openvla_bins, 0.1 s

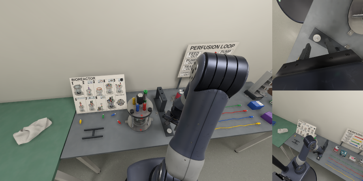R 236 244 726, -1 73 69, -83 -38 40, 52. Base. Head -7 44. Camera 763, 0 -72 -69

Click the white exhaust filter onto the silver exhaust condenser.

128 131 131 128 128 128 120 128 128 128 128 128
